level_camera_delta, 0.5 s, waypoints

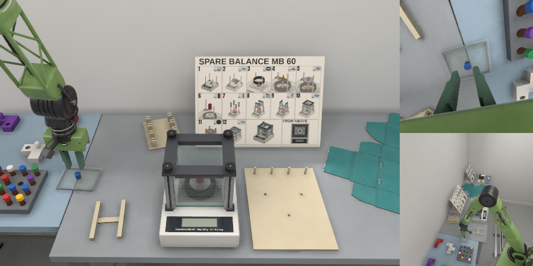R -382 759 761, 0 100 0, -100 0 8, 30. Base. Camera 814, -1 64 77, 100 1 0

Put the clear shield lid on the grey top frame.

R497545500500500500500 B500500500
